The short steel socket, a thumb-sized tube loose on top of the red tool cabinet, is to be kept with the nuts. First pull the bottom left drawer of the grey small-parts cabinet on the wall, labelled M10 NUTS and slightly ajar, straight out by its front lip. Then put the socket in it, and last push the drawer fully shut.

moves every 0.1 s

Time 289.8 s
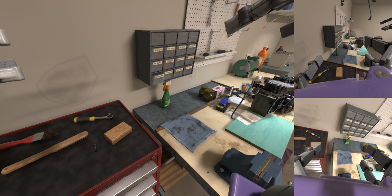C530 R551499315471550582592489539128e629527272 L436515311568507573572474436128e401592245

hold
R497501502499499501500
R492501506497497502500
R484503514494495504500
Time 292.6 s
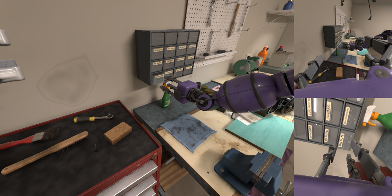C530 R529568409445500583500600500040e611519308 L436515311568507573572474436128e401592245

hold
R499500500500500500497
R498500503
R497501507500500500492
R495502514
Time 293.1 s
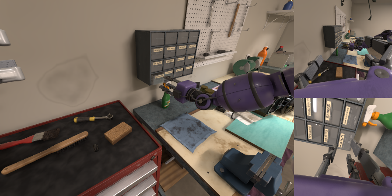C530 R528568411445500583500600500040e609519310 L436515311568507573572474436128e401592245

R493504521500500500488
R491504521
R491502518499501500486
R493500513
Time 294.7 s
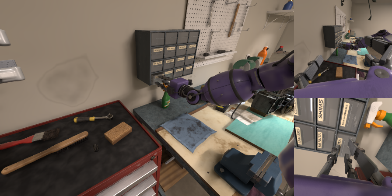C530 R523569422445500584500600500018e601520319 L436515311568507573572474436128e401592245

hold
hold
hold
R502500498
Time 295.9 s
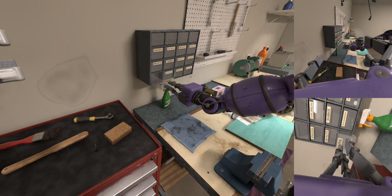C530 R535569404445500584500600500003e614519304 L436515311568507573572474436128e401592245

R508500488
R504500494e505503493
hold
hold
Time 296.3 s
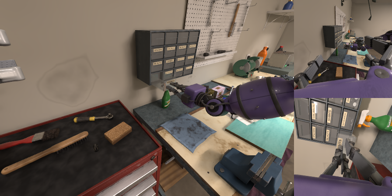C530 R536569402445500584500600500003e616519300 L436515311568507573572474436128e401592245

hold
R500500500500500500510
hold
hold
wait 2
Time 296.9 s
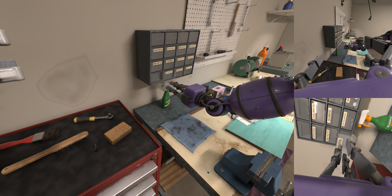C530 R536569402445500584500600500015e616519300 L436515311568507573572474436128e401592245

hold
R500501500500500500504
R502501497
R506500492500500500513
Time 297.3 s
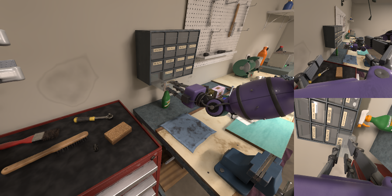C530 R536569401445500584500600500020e616519300 L436515311568507573572474436128e401592245

R507499483500498498500
R504500472499496496512
R490500468497491491500
R470501470495485485500
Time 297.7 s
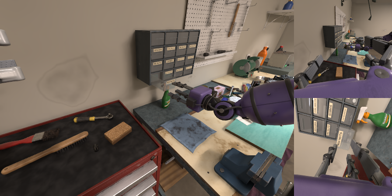C530 R538570392442504581505600498040e621518290 L436515311568507573572474436128e400592245

R459502472495482481500e503498492
R458504472496481479500e501499498
R461505472499480479500e498501503
R466506472501481480500e498506507
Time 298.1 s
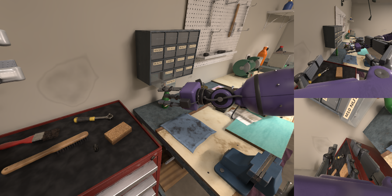C530 R519571378426531559538592499040e622517289 L436515311568507573572474436128e401592245

R469508473503482480500e497507510
R470508474505482479500
R471510475507482479500
R472512475508483479500
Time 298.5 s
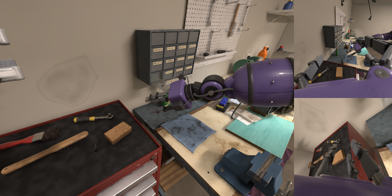C530 R506575366425552542563575520040e619517295 L436515311568507573572474436128e400592245

R471512474509483479500
R470512474509484479500
R466512474509485479500
R462512474510485479500
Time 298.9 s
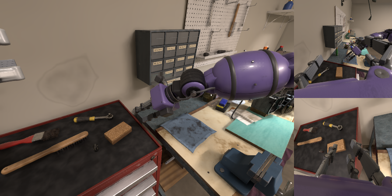C530 R493580355436570533575547547040e609516308 L436515311568507573572474436128e400592245

R456512474510486480500e451496548
R451512473509487482500e440493549
R449509474508488484500
R448509475507490486500
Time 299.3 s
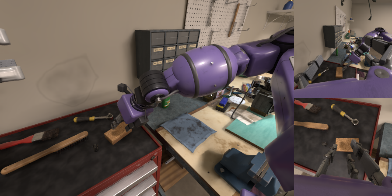C530 R472585343451581532573517567040e583513329 L436515311568507573572473436128e400592245

R451507478506492489500
R457505481504493491500e435494518
R468503486502495494500e452493509
R480503490502497497500
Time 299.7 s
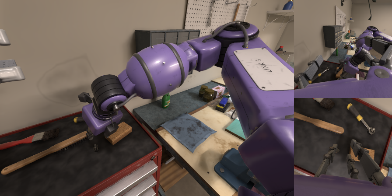C530 R454587335459585534567502574040e555511338 L436515311568507573572474436128e401592244

R491502495501498499500
R497500499
R500500500500500500500
R500500500
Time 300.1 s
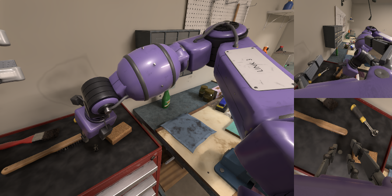C530 R450588333461585534565500576040e551511339 L436515311568507573572474436128e400592244

hold
R500500500500499500500
R500502500501497499500
R499504500503494498500
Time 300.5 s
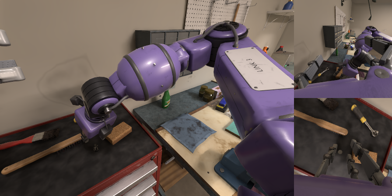C530 R450588333461586534564499577040e551512339 L436515312568507573572474436128e401592245

R497507499504491496500
R497509498505489495500
R496510498506487495500
R497511498506487495500
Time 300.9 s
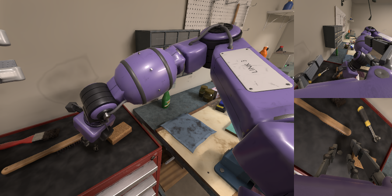C530 R449592333461585534550488586040e548513339 L436515312568507573572474436128e401592245

R497512499505489495500
R498513499504491497500
R499515499502495498500e496504502
R500514500e494503501
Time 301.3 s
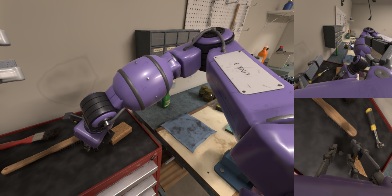C530 R448598332461586534537481591040e545515340 L436515311568507573572474436128e401592245

R500510500
R500507500
hold
hold
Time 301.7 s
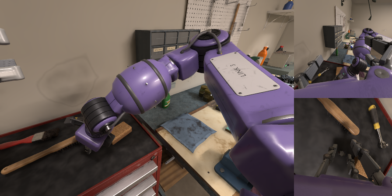C530 R448601332461586534537481591040e544516341 L436515311568507573572474436128e400592245

R500500500500499500471
hold
R500500500
hold
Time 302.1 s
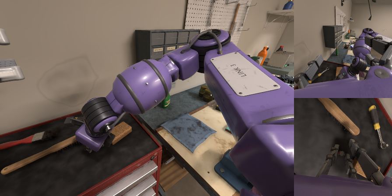C530 R448601332461586534536481591021e544516340 L436515311568507573572474436128e400592245

hold
hold
R500499500
R500494500
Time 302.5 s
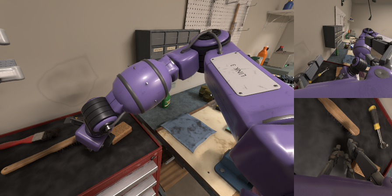C530 R448601332461586534536481591019e544516340 L436515311568507573572474436128e400592245

R500487500
R500478500
R500474500
R500478499
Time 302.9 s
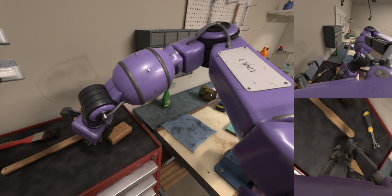C530 R448592332461586534536481591019e547512339 L436515311568507573572474436128e400592245

R500486500e503490497
R500493500
hold
R500501500
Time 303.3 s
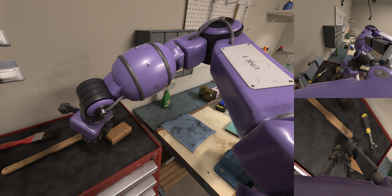C530 R448589332461586534536481591019e547509338 L436515312568507573572474436128e401592245

hold
R501499501500501500500
R504496505500502500500
R509492510500503500500
R517485518500505500500
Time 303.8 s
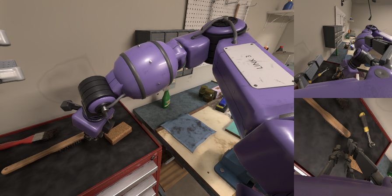C530 R450587334462586535539481590019e550509338 L436515311568507573572474436128e401592245

R525478524500508501500
R529474529500510501500e535491490
R531472532500510500500e534490488
R532472533500510500500e532495488
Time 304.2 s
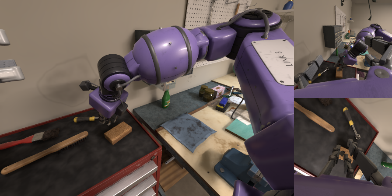C530 R460577345465585539549481585019e565505334 L436515311568507573572474436128e400592245

R532471533500511500500e530496488
R532472533500511500500e526496488
R531472533500511500500
R531472532500510500500
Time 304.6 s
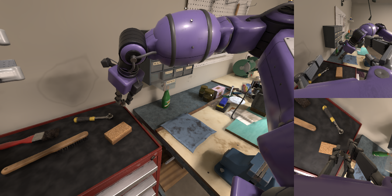C530 R475565360471585543562482576019e577504329 L436515311568507573572474436128e401592245

R532473533500510500500
R533474534500510500500
R533476534501510500500
R534478535501510500500
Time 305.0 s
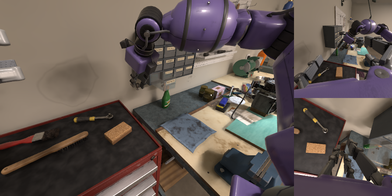C530 R491551377479585547575483564019e585505325 L436515311568507573572474436128e401592245

R535481535500510500500
R536484536500509500500e510501494
R537488537501507500500e509500494
R537492537501506500500
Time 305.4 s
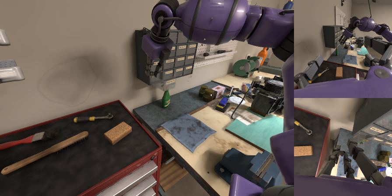C530 R507544393484586549582484554019e590506322 L436515311568507573572474436128e401592245

R537497537501506500500
R537502537501505500500
R534507535500504500500
R526515531500503500500
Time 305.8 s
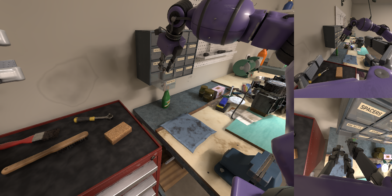C530 R522544407488586550586484548019e591508322 L436515311568507573572474436128e401592245

R516523525501502500500
R505527518
R497527512
R495527509e494501504
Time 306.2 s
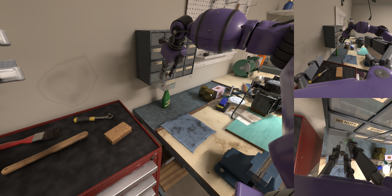C530 R527556418489585551587484546019e590511324 L436515311568507573572474436128e401592245

R495526507
R495521506
R496517504
R497513503
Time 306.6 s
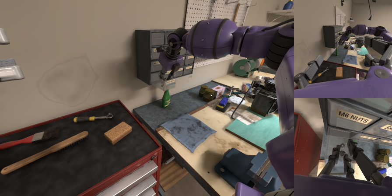C530 R525565421489585551587484546019e588511326 L436515311568507573572474436128e400592245

R498509502500500500510
R499504501500501500509
R500501500
hold
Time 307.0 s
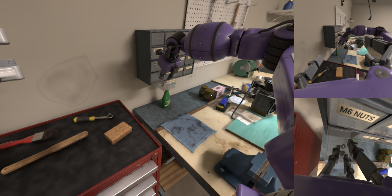C530 R525568422489585551588484545019e587512326 L436515311568507573572474436128e400592245

hold
hold
hold
hold
R501494498
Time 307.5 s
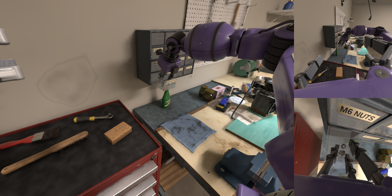C530 R525568421489585551588484546028e587512326 L436515311568507573572474436128e400592245

R503487496
R504477493
R506470491
R508466487501499501500
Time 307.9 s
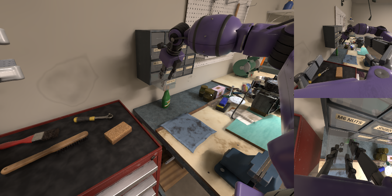C530 R527558419489585551588484546028e590510324 L436515311568507573572474436128e400592245

R510469482502499502500
R513480472504498506500
R516493463507496510500
R520503457510496512500
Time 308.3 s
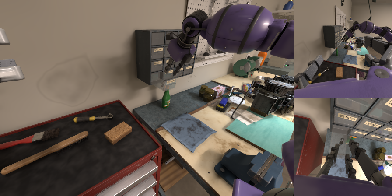C530 R531549409482581555587487547028e604513313 L436515311568507573572473436128e401592245

R520510455510495513500
R516519459510495513500e542526445
R512528467509495512500e532525450
R505536481507496510500e520519465
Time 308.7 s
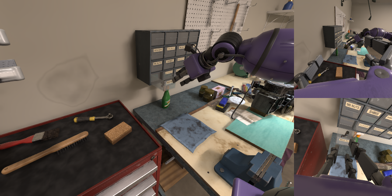C530 R539557389462564567585496552028e623524289 L436515311568507573572474436128e400592245

R501540494504497507500e508509484
R494533506502498504500e499500502
R491523513501499502500e494497513
R489511517
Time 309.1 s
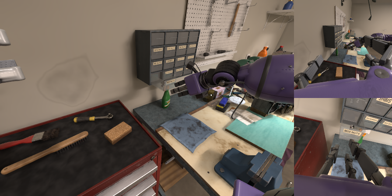C530 R538571390455558568584500555028e624525288 L436515311568507573572473436128e401592245

R488502519
R485500522500500500500
R484500525
R483501526
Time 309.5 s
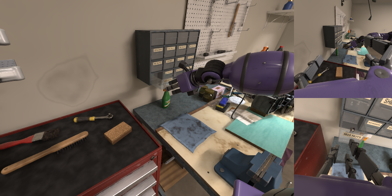C530 R531571400455557568584500555028e617521299 L436515311568507573572474436128e400592245

R483501526
R484500524
R486500521
R489500518
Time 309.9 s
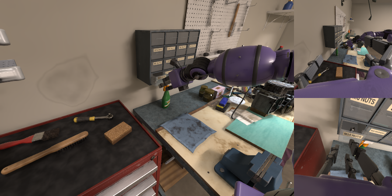C530 R525572410455558568584500555028e609517309 L436515311568507573572474436128e400592245

R491500516
R492500514
R493500512
R494500509
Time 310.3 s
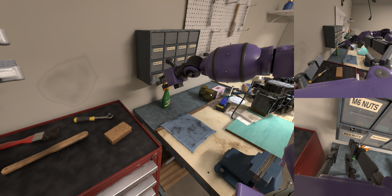C530 R520572417455558568584500555028e604516315 L436515311568507573572474436128e400592245

R495500507
R496499506
R497499505
R498500503
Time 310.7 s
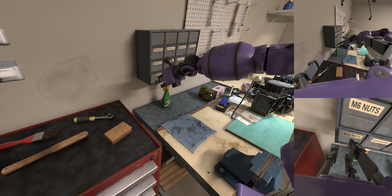C530 R519572420455558568584500555028e601515317 L436515311568507573572474436128e400592245

hold
hold
hold
R501500497500500500506
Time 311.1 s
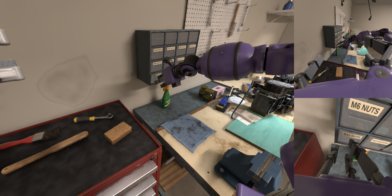C530 R519571420455557569584500554028e601515317 L436515311568507573572474436128e400592245

R504499492500500500523
R509498485498499499500
R512495481497499499538
R512494481497500498500
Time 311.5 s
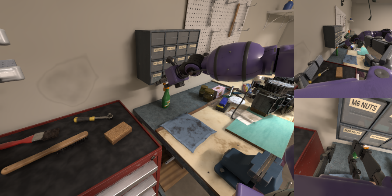C530 R522570414456559567584500555060e606516312 L436515311568507573572474436128e401592245

R511494483496500497525
R510493484495500497500
R510494484495500497527
R510493484495499497500e509506491
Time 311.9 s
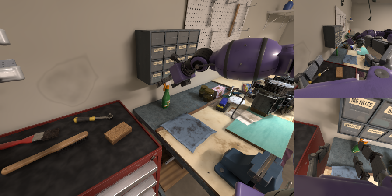C530 R527568407458565564584500555087e611517307 L436515311568507573572474436128e401592245

R511493484495500497527
R510493484496500497500
R510495485495500497520
R508495488496500498500
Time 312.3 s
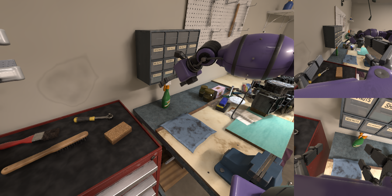C530 R532564399462571559584500555126e615520303 L436515311568507573572474436128e401592245

R506496491497500498500
R503498495
hold
hold
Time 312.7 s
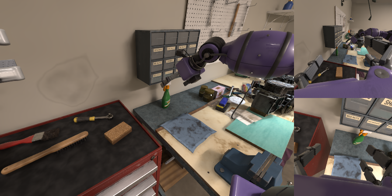C530 R534563397463574557584500555128e615520302 L436515311568507573572474436128e400592245

R500500500
hold
hold
hold
